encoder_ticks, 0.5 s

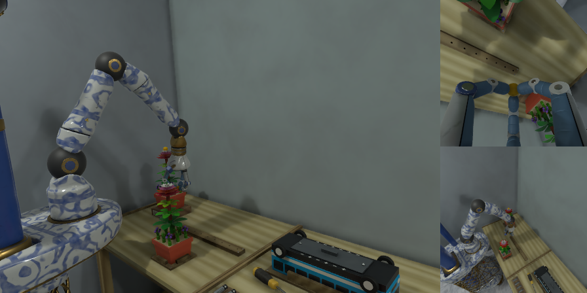R joints 24 24 1 118 13 40 -110, 439 -118 210, 4 15 -99, 23 96 16, 15, tips 0 -16 132, 13 8 133, -13 7 132. Torso joints 578. Base. Camera -500 -929 599, 83 53 -18, 53 -85 -6
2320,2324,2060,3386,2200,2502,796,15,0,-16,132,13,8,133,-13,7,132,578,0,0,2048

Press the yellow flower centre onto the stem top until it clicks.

2423,2142,2016,3463,2174,2634,685,0,0,-9,128,3,2,125,-3,2,126,578,0,0,2048
